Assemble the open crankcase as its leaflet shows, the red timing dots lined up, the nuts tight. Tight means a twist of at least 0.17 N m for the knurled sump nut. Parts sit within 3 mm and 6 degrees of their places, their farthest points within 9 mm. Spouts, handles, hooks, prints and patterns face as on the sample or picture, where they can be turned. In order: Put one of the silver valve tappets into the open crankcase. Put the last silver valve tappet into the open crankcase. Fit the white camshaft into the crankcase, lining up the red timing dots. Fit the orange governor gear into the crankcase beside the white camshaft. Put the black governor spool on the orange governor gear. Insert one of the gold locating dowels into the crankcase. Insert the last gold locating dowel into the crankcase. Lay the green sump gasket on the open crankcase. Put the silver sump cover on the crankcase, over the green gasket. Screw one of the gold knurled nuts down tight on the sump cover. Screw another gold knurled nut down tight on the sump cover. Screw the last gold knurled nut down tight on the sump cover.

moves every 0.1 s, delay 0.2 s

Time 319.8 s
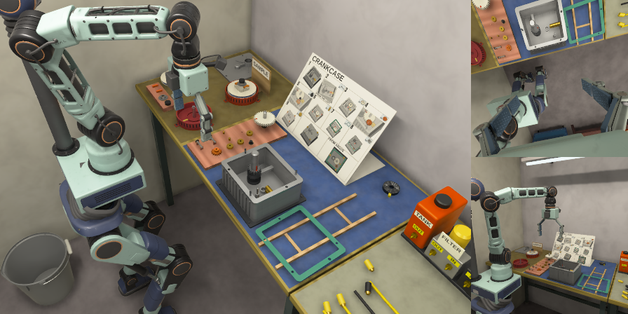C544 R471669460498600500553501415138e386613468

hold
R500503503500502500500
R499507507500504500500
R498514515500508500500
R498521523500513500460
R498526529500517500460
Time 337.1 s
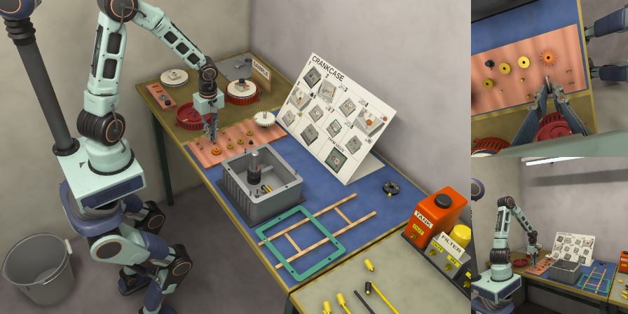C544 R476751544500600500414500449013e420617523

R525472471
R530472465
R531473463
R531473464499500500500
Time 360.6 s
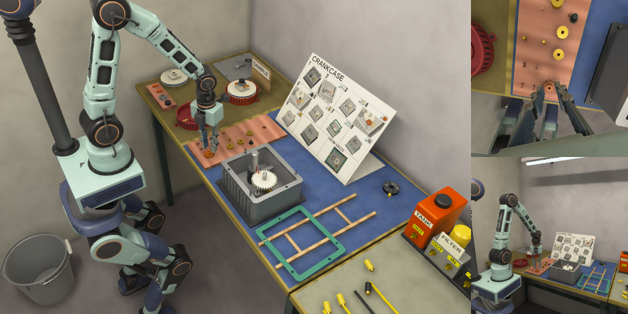C544 R476748525500600500584500446028e420612505

hold
hold
R499502499500499500500
R499505499500498500500
R499508499500497500500
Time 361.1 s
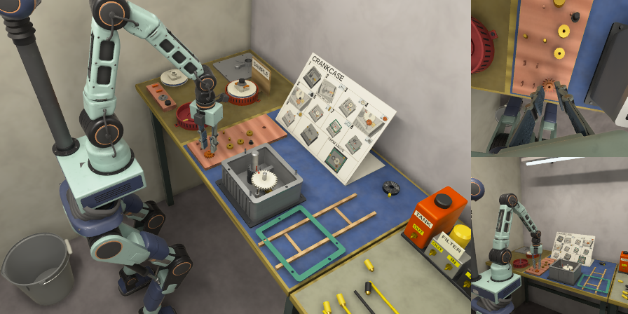C544 R475748524500600500585500447028e420612505

R499510500
R499509500500499500500
R500505500
R500502500
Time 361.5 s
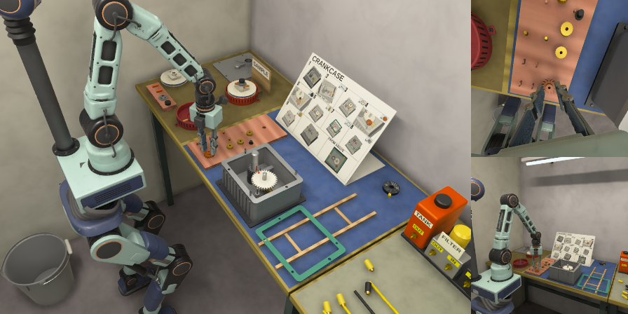C544 R475751524500600500586500450028e422613506

R500501500
hold
R500500500500500500481
hold
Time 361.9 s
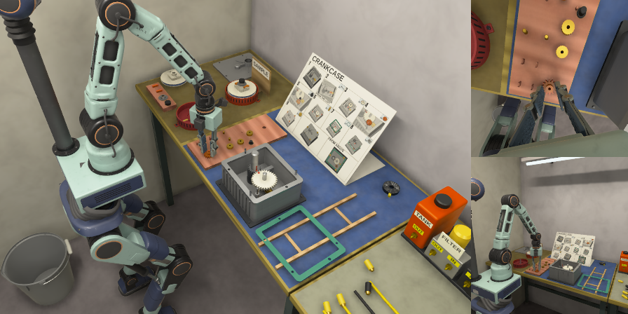C544 R475752524500600500586500450028e423613507

hold
hold
hold
hold
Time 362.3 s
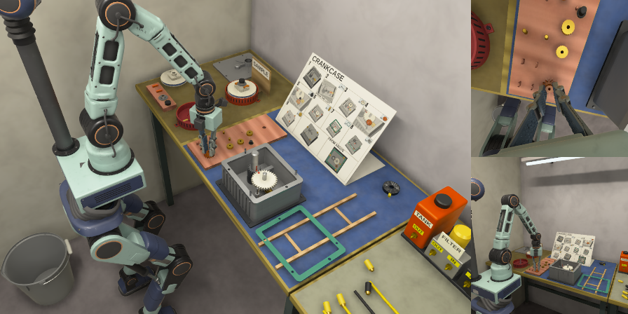C544 R475752524500600500586500450017e423613507

hold
hold
R500496500
R501490500
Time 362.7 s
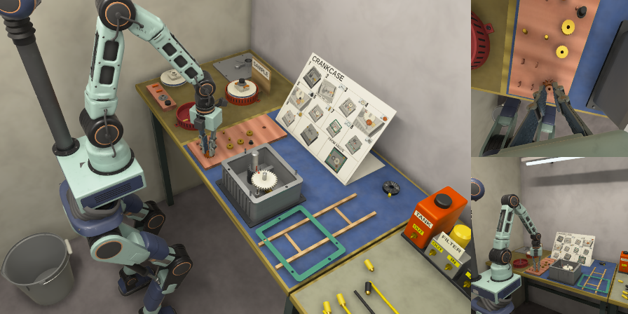C544 R475752524500600500586500450016e423613507

R503481497500499500500
R506473492
R511467483
R517464475500499501500
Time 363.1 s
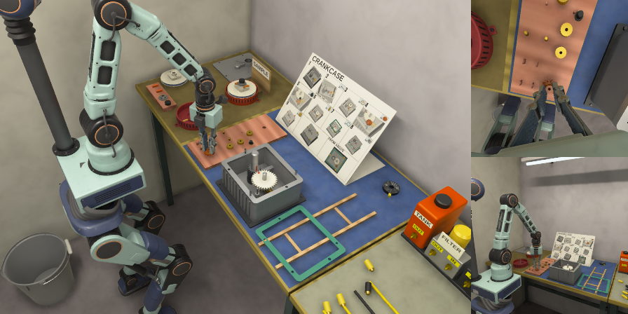C544 R475748524500600500587500450016e420612505

R522464470
R524467468499498501500
R525475465
R528482461499499500500
